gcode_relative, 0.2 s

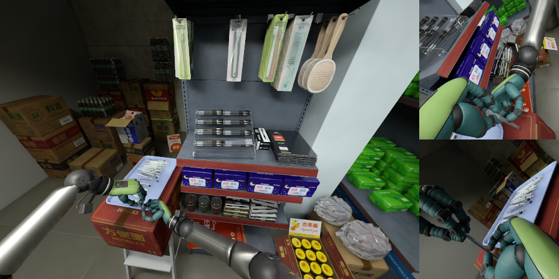R 482 330 867, -27 96 1, 96 27 6, 0, tips 18 36 106, 19 55 108, 7 45 63, -10 43 56, -22 41 51. L 481 325 932, 6 -10 -99, -50 86 -12, 0, tips 14 -39 124, 24 -53 124, 6 -53 125, -10 -43 56, -22 -42 51. Camera 139 6 1473, 84 6 -53, 7 -100 0

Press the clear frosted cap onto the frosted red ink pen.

T1 G91 G1 X0.0 Y0.0 Z0.0 A0.0 B0.0 C0.0 S0.6
T2 G91 G1 X0.5 Y0.1 Z-4.3 A0.0 B0.0 C0.0 S0.6
T2 M100 (index) -0.6 1.2 -0.2
